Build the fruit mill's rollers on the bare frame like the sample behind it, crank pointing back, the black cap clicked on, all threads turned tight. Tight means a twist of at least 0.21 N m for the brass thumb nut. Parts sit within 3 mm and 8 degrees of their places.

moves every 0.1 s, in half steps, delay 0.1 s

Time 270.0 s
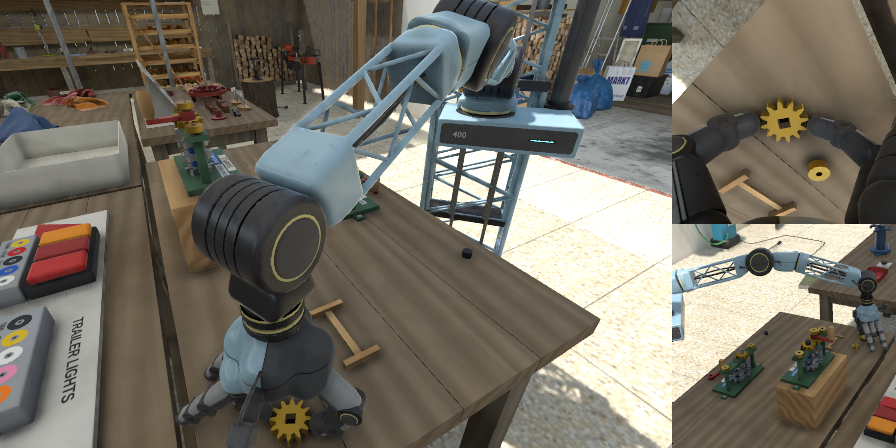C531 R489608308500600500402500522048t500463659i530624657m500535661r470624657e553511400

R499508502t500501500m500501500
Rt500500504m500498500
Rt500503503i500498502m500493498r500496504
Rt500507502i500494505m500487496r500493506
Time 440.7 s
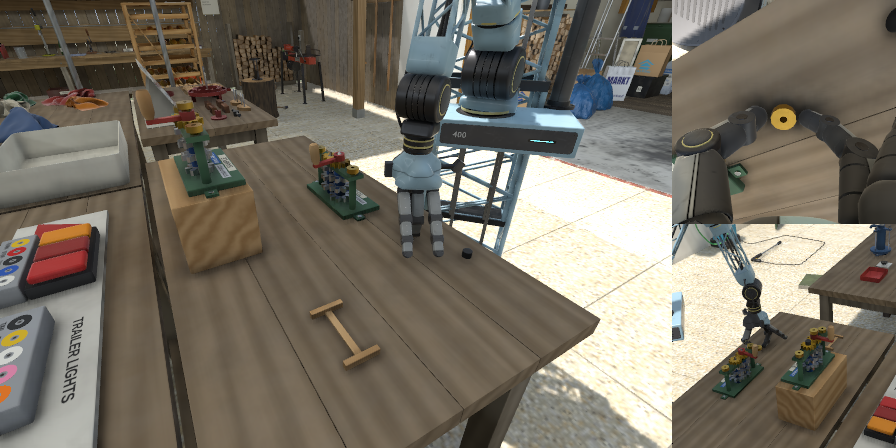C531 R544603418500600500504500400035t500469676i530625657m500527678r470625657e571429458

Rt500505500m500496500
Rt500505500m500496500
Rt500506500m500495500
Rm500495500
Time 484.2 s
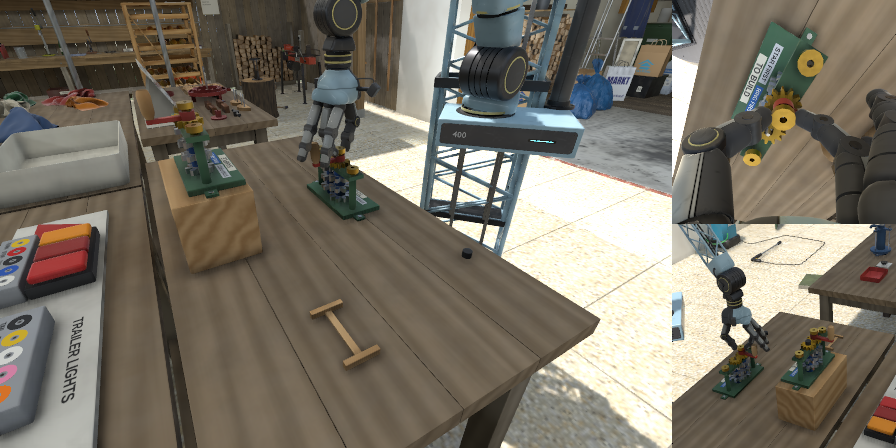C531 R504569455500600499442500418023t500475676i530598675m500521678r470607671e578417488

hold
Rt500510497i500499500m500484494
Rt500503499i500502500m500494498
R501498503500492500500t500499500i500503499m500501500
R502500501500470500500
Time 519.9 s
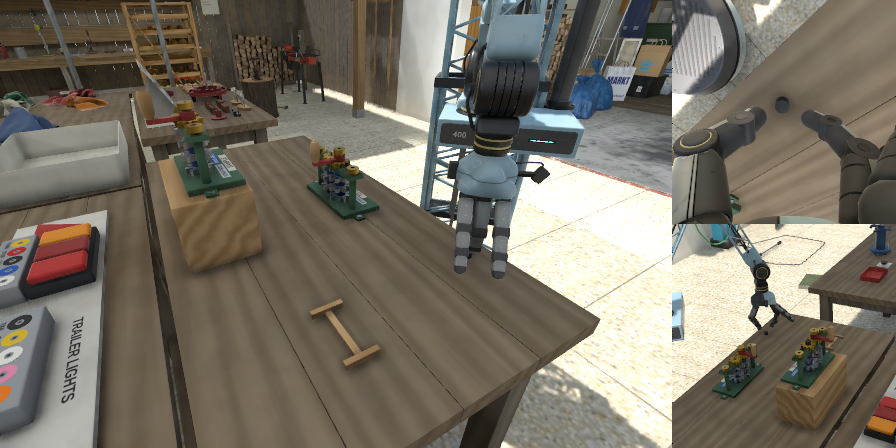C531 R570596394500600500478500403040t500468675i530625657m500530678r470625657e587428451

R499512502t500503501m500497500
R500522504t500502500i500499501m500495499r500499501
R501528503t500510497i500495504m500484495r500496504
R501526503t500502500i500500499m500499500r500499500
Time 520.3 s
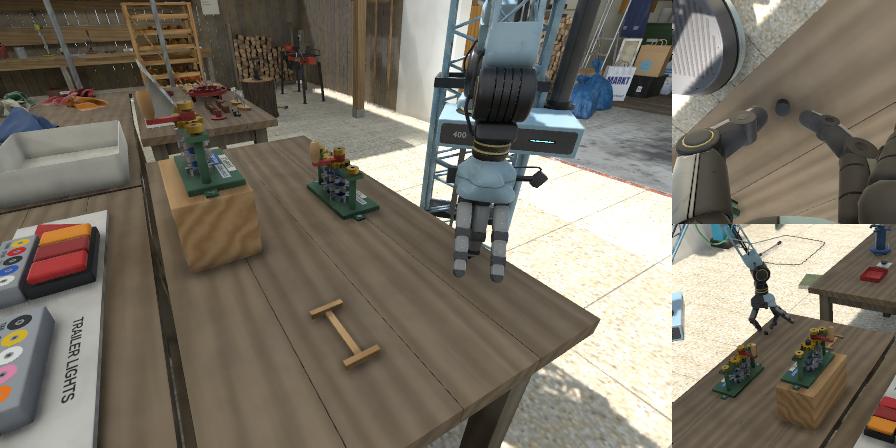C531 R570599394500600500478500402034t500469676i530624657m500526678r470625657e587429450

R502524501i500501499r500501499
R500520500r500504497
R500512500
Rr500502498
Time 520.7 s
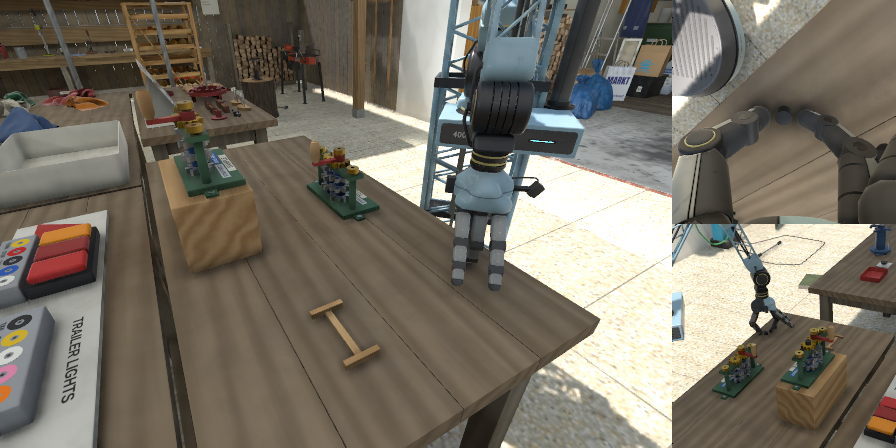C531 R571604394500600500478500402031t500471676i530625657m500526678r470623658e585431446

hold
Rt500499500
Rt500501500m500499500
Rt500504500m500496500
hold
Rt500504500m500496500
Rt500504500m500496500
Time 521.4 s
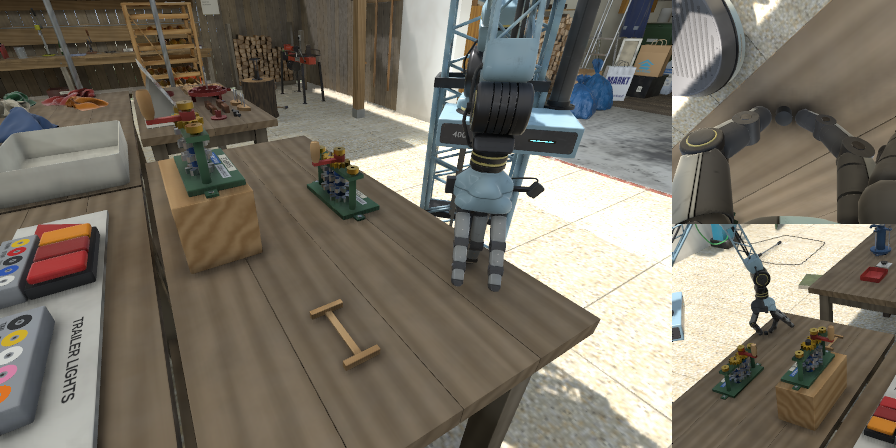C531 R571604394500600500478500402026t500473676i530624657m500523678r470625657e585432445

Rt500504500m500496500
Rt500505500m500496500
Rm500496500
Rt500505500m500496500
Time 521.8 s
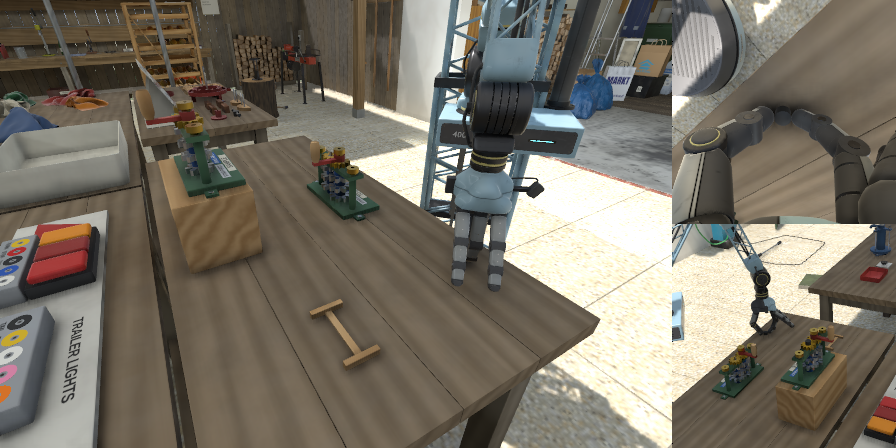C531 R571603394500600500478500402019t500476676i530624657m500519678r470625657e585432445

Rt500501500m500499500
Rt500506498i500498502m500492497r500497502
Rt500511496i500493506m500484493r500493506
R500500500t500514494i500493506m500479490r500493506
R500480500i500492506m500481492r500492506
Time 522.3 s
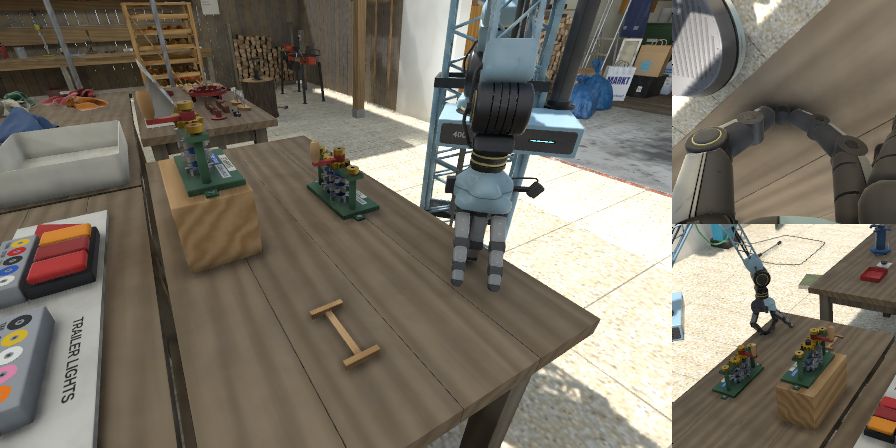C531 R571603394500600500478500402015t500478676i530620661m500516677r470620660e585432445

R496454505500502500500t500514495i500492506m500480492r500492506
R477432522500510500500i500492506r500492506
R456428544500518500500i500492505r500492505
R440436561500524500500i500492505r500492505
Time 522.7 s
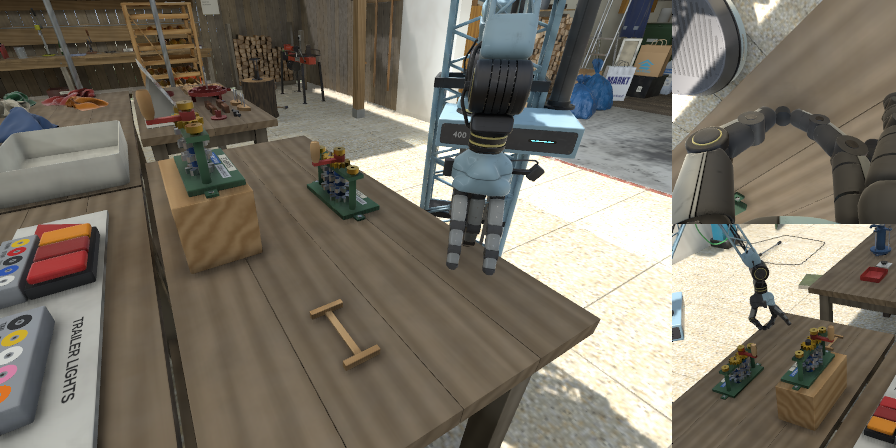C531 R568594397500600500473500404014t500479675i530611668m500516677r470611668e587427453

R431444570500528500500i500492505r500492505
R426450572500530500500i500492505m500479491r500492505
R425450574500532500500
R427450575502532501500
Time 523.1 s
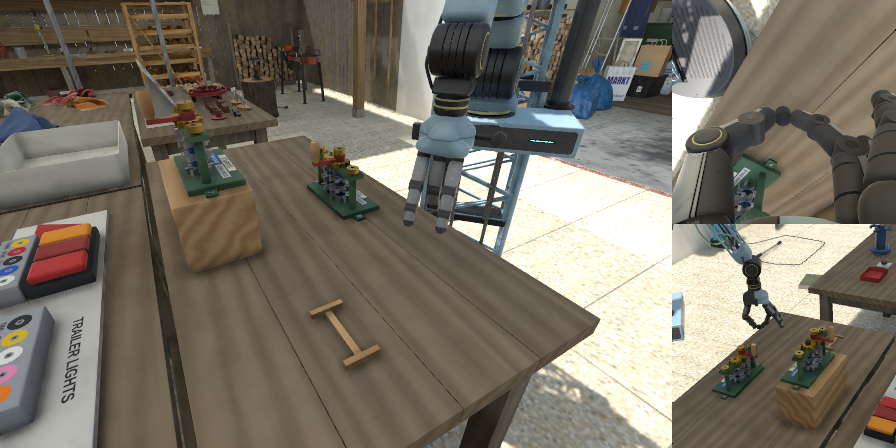C531 R553582411500600499455499411014t500479675i530601674m500516677r470601674e588420469

R428450573502530501500
R426450572502530501500
R426450572502530501500
R426450572502530501500
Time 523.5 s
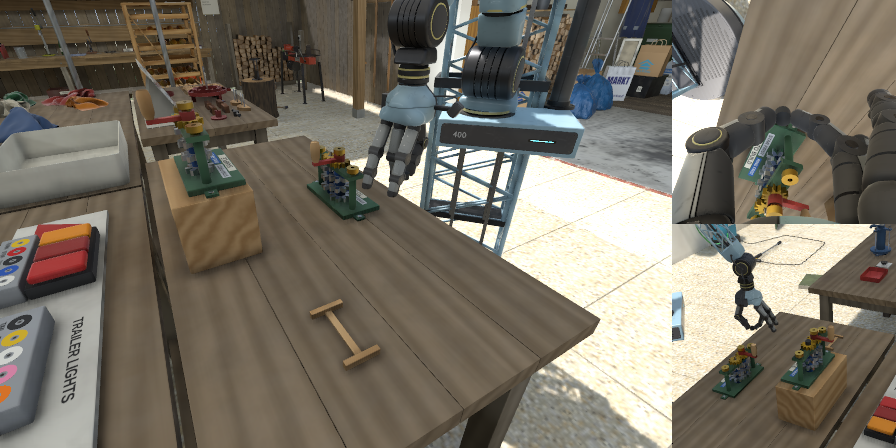C531 R538572426500600499436499423014t500479675i530599675m500516677r470599675e590416482

R428450573502530501500
R425448574502532501500
R425448574502532501500
R426450572502530501500
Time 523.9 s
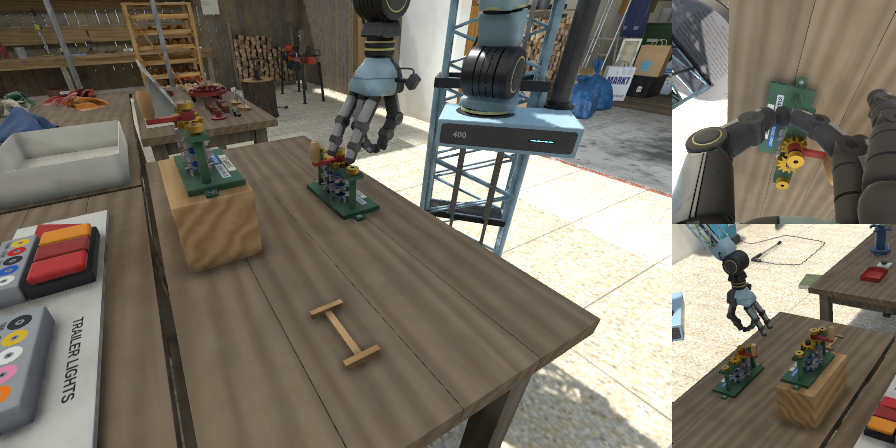C531 R523561441500600499421499439014t500479675i530599675m500516677r470599675e592414491

R426452572503530499500
R425460574500530500500
R425476574500532500500
R435516565502528501500
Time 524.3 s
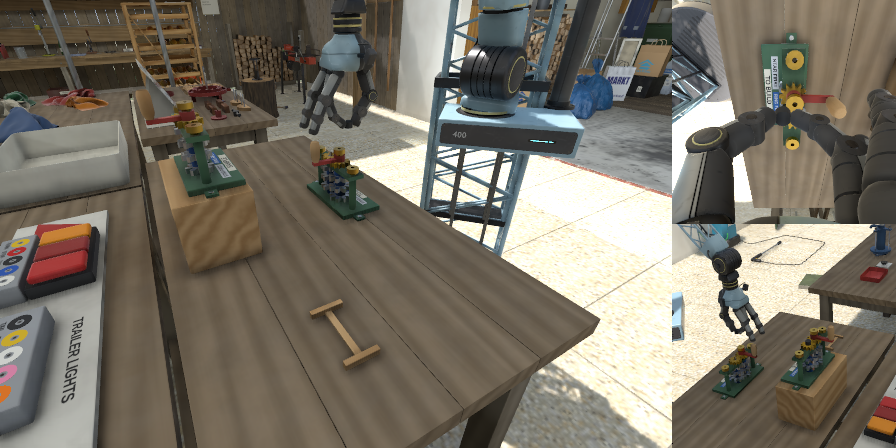C531 R507552457500600499409500458014t500479675i530599675m500516677r470599675e592413496

R450556548502520501500
R471570526502510501500
R488556512502504501500
R499532502
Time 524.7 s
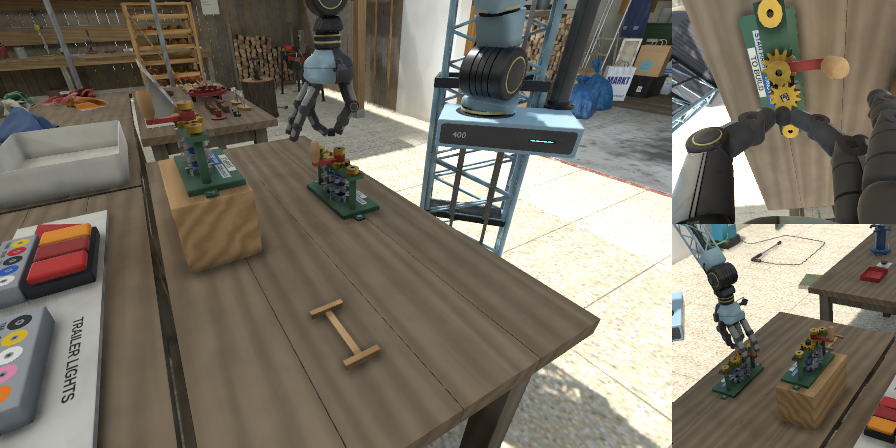C531 R498562465501600500405501470014t500479675i530599675m500516677r470599675e582416491

hold
hold
hold
R500514500499500502500
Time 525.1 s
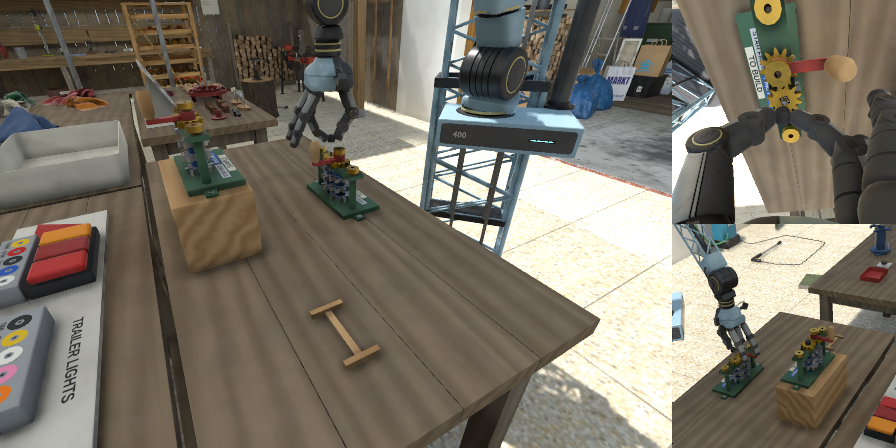C531 R498564465500600500405500470014t500479675i530599675m500516677r470599675e580417489

R500526500498500504500
R500530500
R500526500e484504497
R500526500499500502500
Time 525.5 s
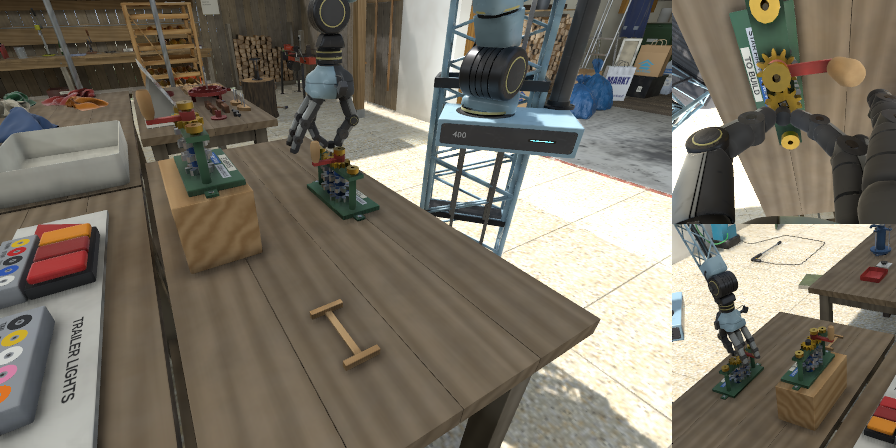C531 R498569465499600499405499470014t500479675i530599675m500516677r470599675e578417488

R500526500
R501518498
hold
hold
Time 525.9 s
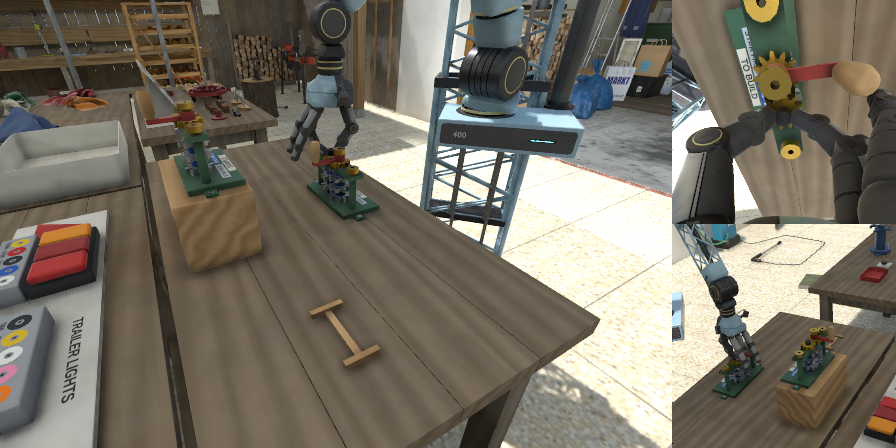C531 R498573465498600499405498470014t500479675i530599675m500517677r470599675e575419487

hold
Rt500509497m500484494
R499502502t500503499m500494498
Rt500499500m500501500
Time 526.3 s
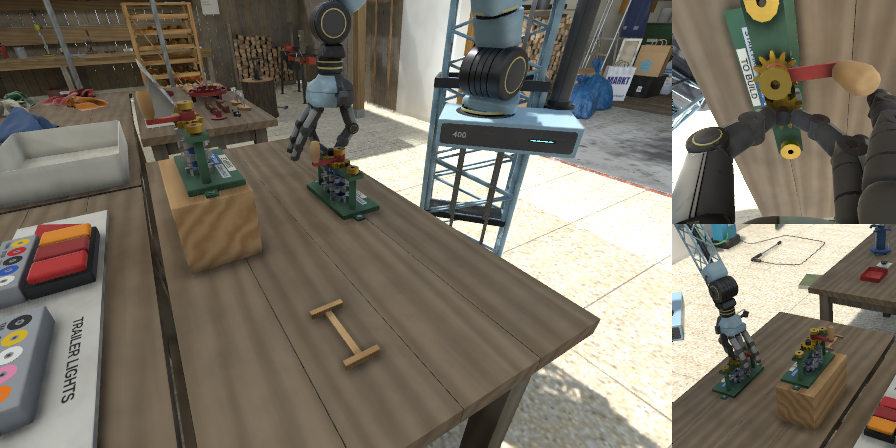C531 R498573465498600499405498470014t500479675i530599675m500517678r470599675e575419487

R500500500
R500494500t500499500
R500486500t500499500m500501500
R500482500t500497500m500502500
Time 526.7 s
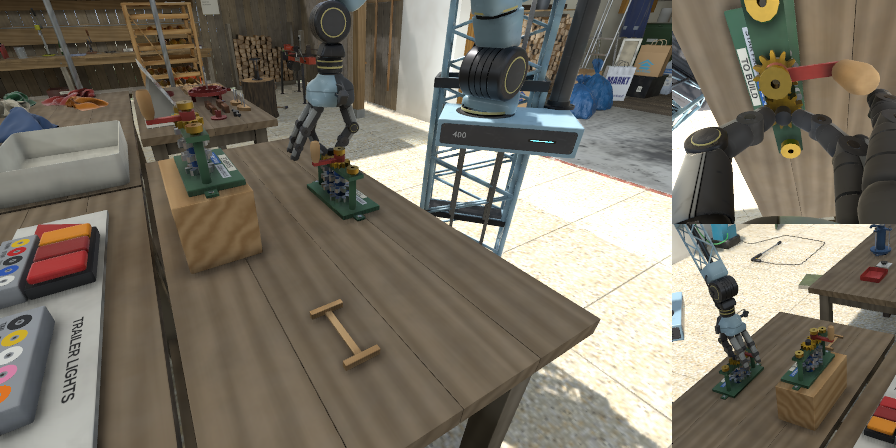C531 R498573465498600499405498470018t500478675i530599675m500519678r470599675e575419487

R500482500
R500490500i500502499r500502499
Ri500513492m500502500r500513492
Ri500514491m500502500r500519488
